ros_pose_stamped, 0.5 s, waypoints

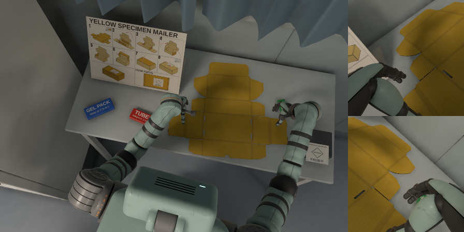R 603 -287 871, -29 13 -95, 92 29 -24, 60, tips 13 3 105, 17 76 106, 4 75 105. L 489 90 874, -19 -26 -95, -95 -19 24, 81, tips 13 10 103, 18 -89 104, 3 -90 105. Base. Camera 37 -18 2070, 33 11 -94, 33 -94 0
right_pose: {position: {x: 0.6025, y: -0.2867, z: 0.8709}, orientation: {x: -0.594, y: -0.788, z: 0.035, w: 0.158}}
right_gripper: {position: 0.0598}
right_thumb: {thumb_x: 0.0127, thumb_y: 0.0031, thumb_z: 0.1046}
right_index: {index_x: 0.0174, index_y: 0.0757, index_z: 0.1056}
right_middle: {middle_x: 0.0036, middle_y: 0.0752, middle_z: 0.1052}
left_pose: {position: {x: 0.4894, y: 0.0897, z: 0.8737}, orientation: {x: 0.772, y: -0.615, z: 0.006, w: 0.163}}
left_gripper: {position: 0.0806}
left_thumb: {thumb_x: 0.0127, thumb_y: 0.0103, thumb_z: 0.1033}
left_index: {index_x: 0.0178, index_y: -0.0890, index_z: 0.1043}
left_middle: {middle_x: 0.0034, middle_y: -0.0895, middle_z: 0.1052}
base: {forward: 0.0000, left: 0.0000, turn_left: 0.000}

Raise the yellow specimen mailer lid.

right_pose: {position: {x: 0.6030, y: -0.2865, z: 0.8501}, orientation: {x: -0.594, y: -0.789, z: 0.032, w: 0.156}}
right_gripper: {position: 0.0596}
right_thumb: {thumb_x: 0.0126, thumb_y: 0.0028, thumb_z: 0.1045}
right_index: {index_x: 0.0174, index_y: 0.0755, index_z: 0.1056}
right_middle: {middle_x: 0.0036, middle_y: 0.0750, middle_z: 0.1052}
left_pose: {position: {x: 0.4902, y: 0.0889, z: 0.8525}, orientation: {x: 0.772, y: -0.615, z: 0.006, w: 0.162}}
base: {forward: -0.0001, left: 0.0000, turn_left: 0.000}
